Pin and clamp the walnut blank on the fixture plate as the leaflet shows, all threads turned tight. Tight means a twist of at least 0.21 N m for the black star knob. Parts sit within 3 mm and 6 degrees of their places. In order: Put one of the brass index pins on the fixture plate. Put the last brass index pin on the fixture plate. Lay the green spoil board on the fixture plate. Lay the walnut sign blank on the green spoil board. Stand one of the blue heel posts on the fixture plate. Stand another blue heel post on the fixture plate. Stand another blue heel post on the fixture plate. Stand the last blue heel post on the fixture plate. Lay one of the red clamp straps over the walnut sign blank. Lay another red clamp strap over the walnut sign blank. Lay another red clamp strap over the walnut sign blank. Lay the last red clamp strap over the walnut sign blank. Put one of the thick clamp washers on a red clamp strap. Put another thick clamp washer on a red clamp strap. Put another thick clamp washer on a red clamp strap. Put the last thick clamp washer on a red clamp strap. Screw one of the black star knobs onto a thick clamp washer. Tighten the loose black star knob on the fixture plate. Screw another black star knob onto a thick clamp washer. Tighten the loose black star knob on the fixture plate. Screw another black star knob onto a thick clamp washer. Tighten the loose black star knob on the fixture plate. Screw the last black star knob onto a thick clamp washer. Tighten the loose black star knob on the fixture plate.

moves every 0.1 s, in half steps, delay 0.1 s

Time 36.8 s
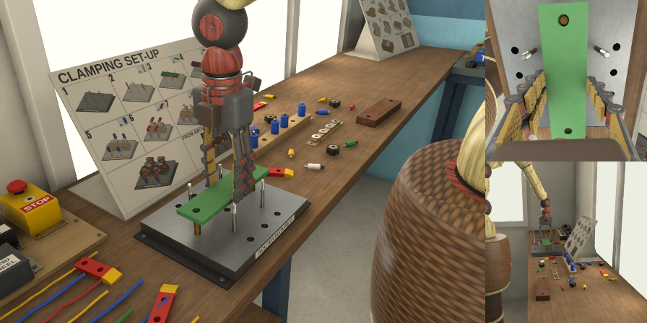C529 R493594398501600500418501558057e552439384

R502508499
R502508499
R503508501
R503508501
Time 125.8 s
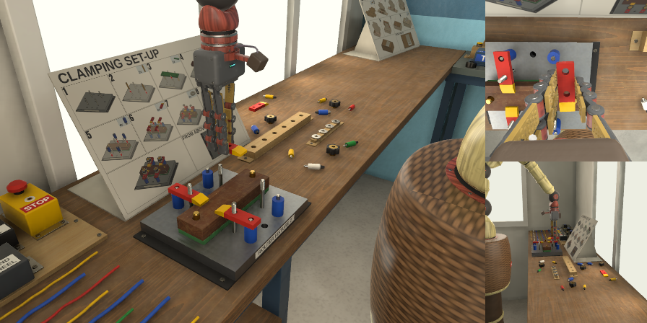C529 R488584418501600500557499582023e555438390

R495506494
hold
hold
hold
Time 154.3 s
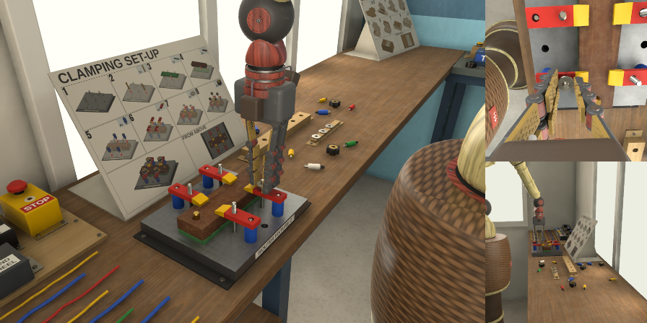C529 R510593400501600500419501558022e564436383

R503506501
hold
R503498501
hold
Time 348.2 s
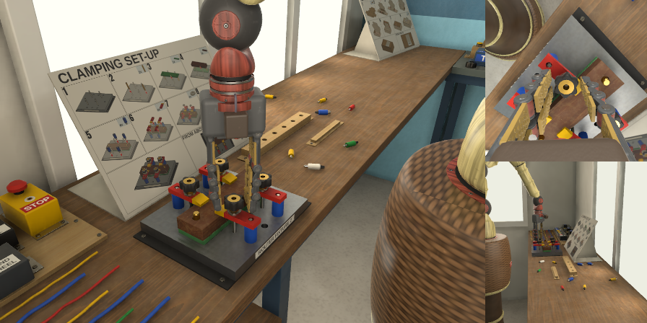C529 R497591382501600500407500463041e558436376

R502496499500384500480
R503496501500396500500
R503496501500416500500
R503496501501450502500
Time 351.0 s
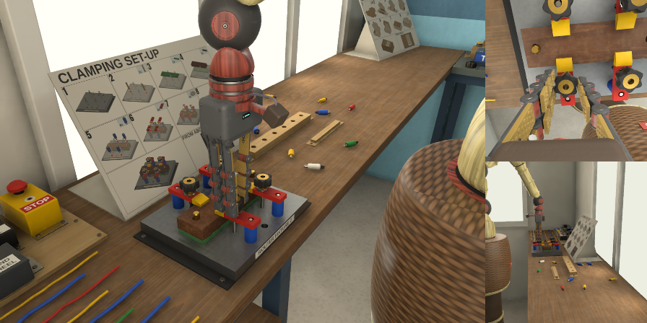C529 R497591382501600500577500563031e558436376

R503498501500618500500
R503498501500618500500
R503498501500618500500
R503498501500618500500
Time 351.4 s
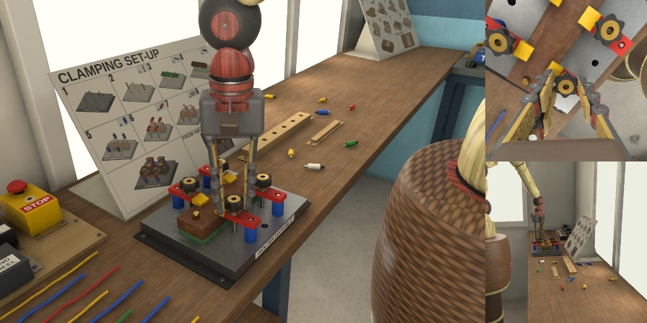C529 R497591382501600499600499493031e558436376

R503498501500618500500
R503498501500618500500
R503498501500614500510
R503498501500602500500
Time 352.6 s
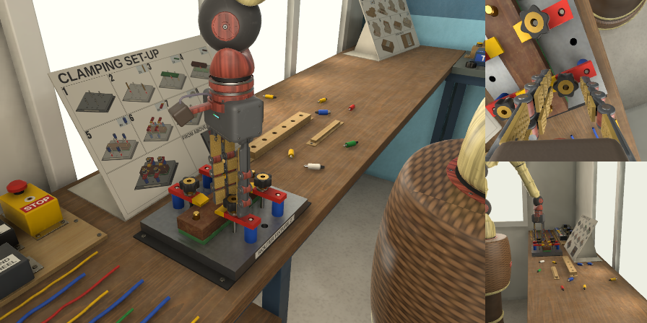C529 R497591382501600500563499422041e558436376

R503498501500380500500
R503498501500380500500
R502496499500380500500
R502496499498380501500
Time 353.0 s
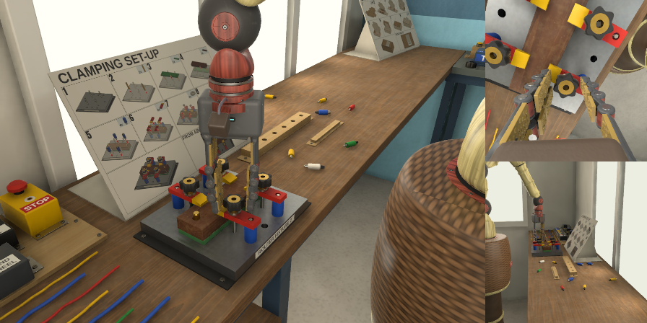C529 R497591382501600500600499498041e558436376

R503496501498380501500
R503498501500382500500
R503498501501382502500
R504496500501380502500
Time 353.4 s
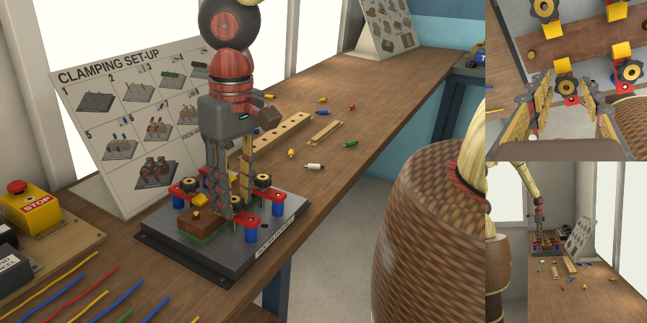C529 R497591382501600500566500575041e558436376

R504496500500380500500
R502496499500380500500
R500498500500384500480
R503498501500396500500
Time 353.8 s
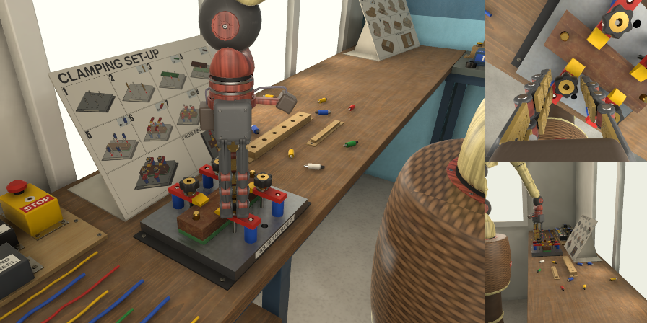C529 R497591382501600499484501599041e558436376

R504496500501414502500
R504496500501450502500
R503496501500482500500
hold
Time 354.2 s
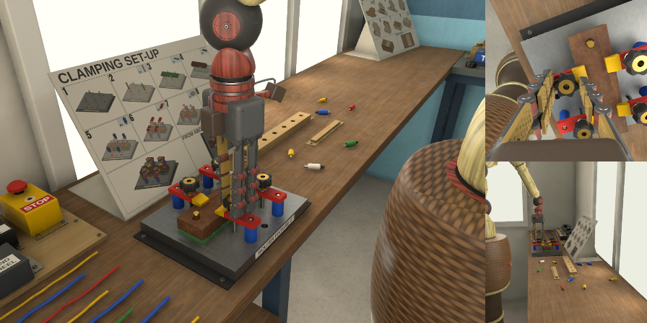C529 R497591382500600500438500578033e558436376

R502496499500500500500
hold
hold
R502496499500524500500
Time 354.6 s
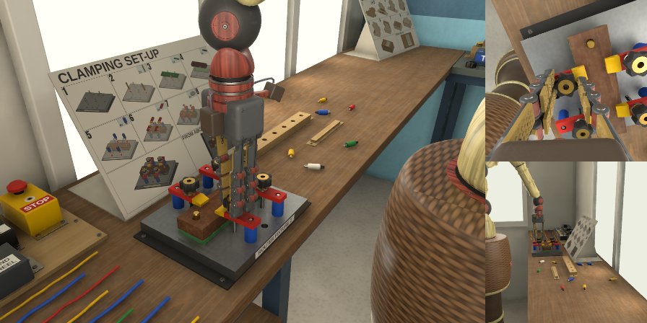C529 R497591382501600500437501578031e558436376

R502496499500548500500
R502496499500566500500
R502496499500576500500
R502496499500582500500
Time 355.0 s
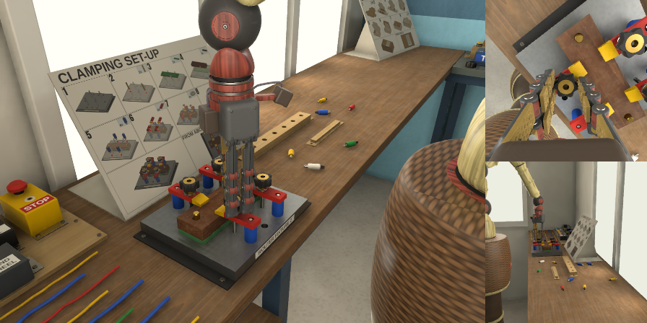C529 R497591382501600500469501595031e558436376

R502496499500578500500
R502496499500560500500
R502496499500540500500
R502496499500530500500
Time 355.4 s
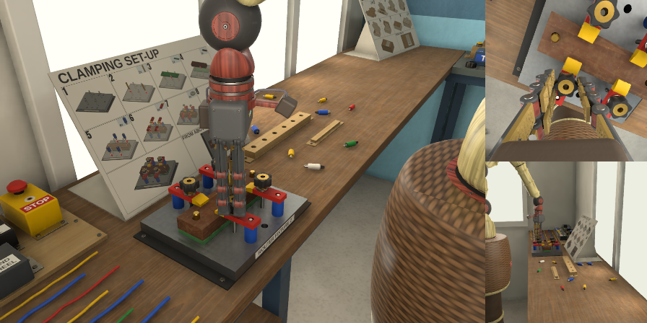C529 R497591382501600500518500598031e558436376

R502496499500528500500
R502496499500526500500
R502496499500530500500
R502496499500550500500
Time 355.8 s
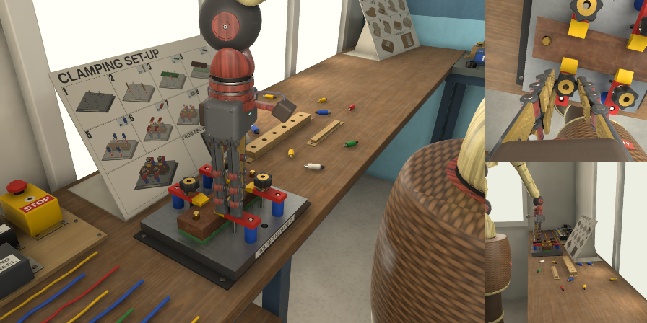C529 R497591382501600499540500592031e558436376

R502496499500570500500
R502496499500580500500
R502496499500582500500
R503496501500582500500
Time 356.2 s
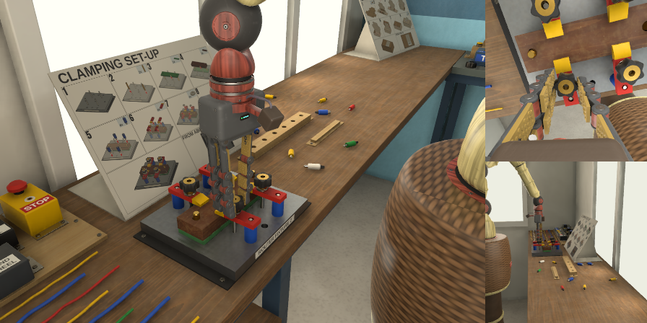C529 R497591382500600499577500563031e558436376

R503496501500580500500
R503496501500580500500
R503496501500578500500
R503496501500560500500
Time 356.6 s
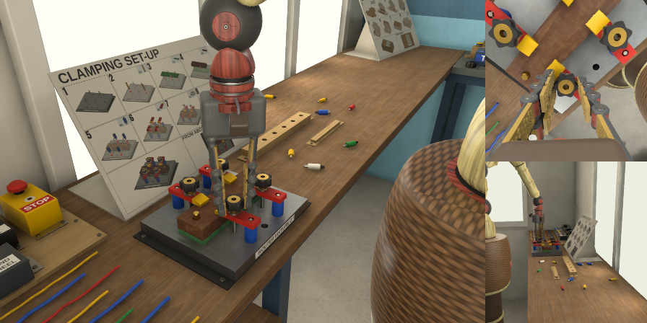C529 R497591382500600499600500510031e558436376

R503496501500540500500
R503496501500484500500
R503496501500472500500
hold
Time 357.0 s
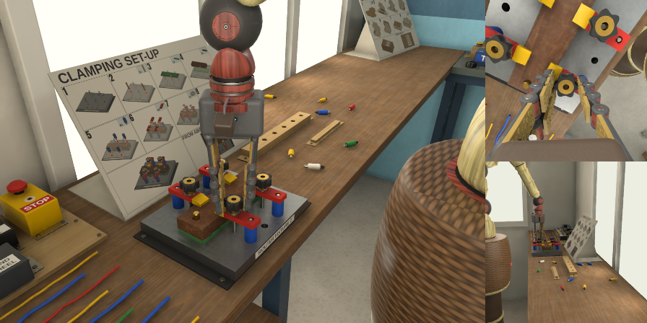C529 R497591382500600499600500499031e558436376

hold
hold
R503496501500508500500
R503496501500518500500
hold
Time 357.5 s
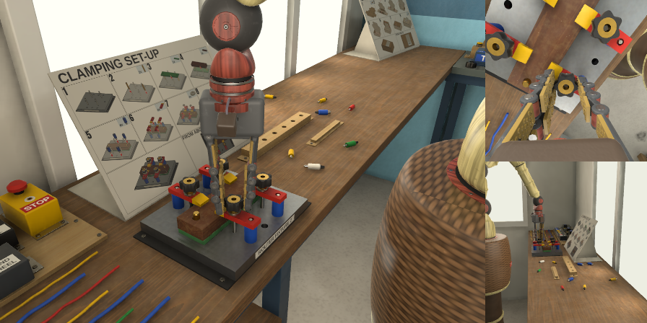C529 R497591382500600499600500496031e558436376

hold
R503496501500504500500
hold
hold
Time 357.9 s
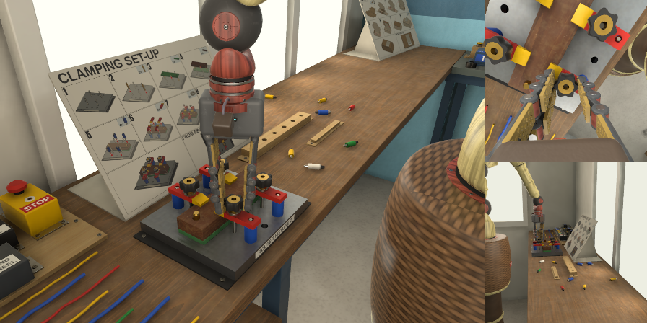C529 R497591382500600499600500492031e558436376

R503496501500502500512
hold
hold
hold
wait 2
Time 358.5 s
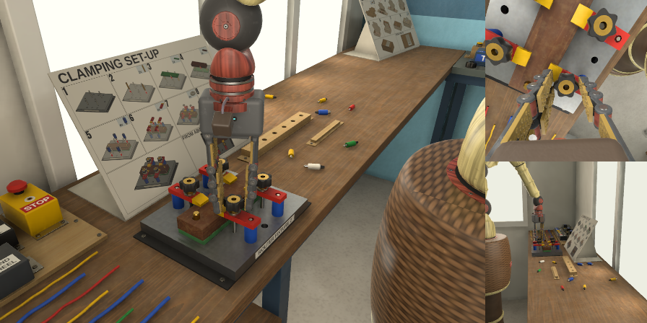C529 R497591382500600499600500491040e558436376

hold
hold
R503494501
R503486501
R503468501
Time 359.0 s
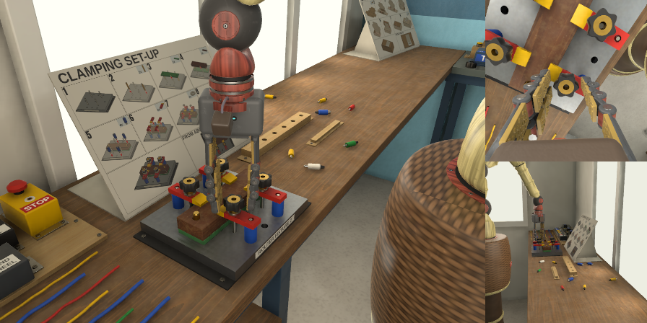C529 R497590382500600499600500491043e559436376

R503448501500500500537
R502426508
R499410518
R493408536
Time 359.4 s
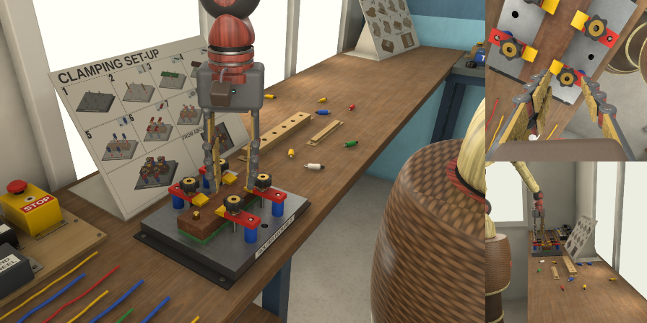C529 R496578384500600499600500491045e565432376

R488420550
R488440550
R490458540
R495476522
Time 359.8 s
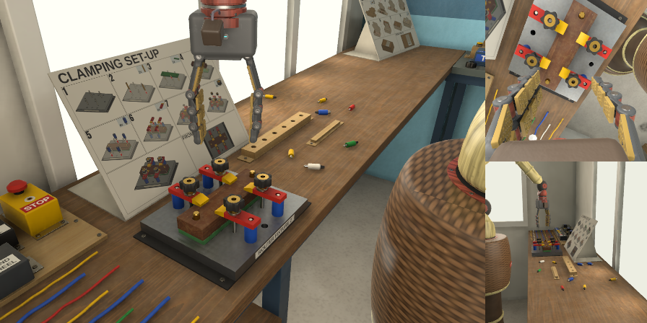C529 R493564393500600499600500491078e573427377

R501488511
R503494503
hold
R503496501
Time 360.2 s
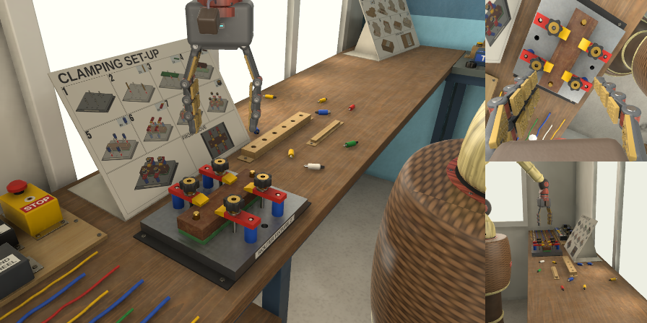C529 R493562395500600499600500491080e574427378

hold
hold
hold
hold
hold
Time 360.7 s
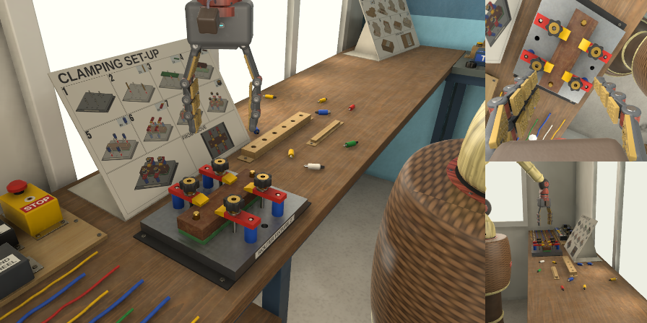C529 R493562395500600499600499491080e573427378

hold
hold
hold
hold
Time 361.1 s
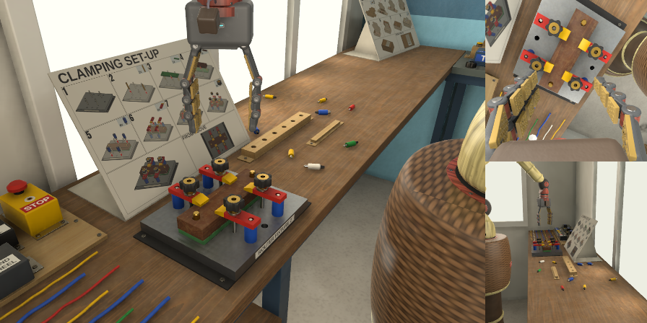C529 R493562395500600499600499491080e574427378

done
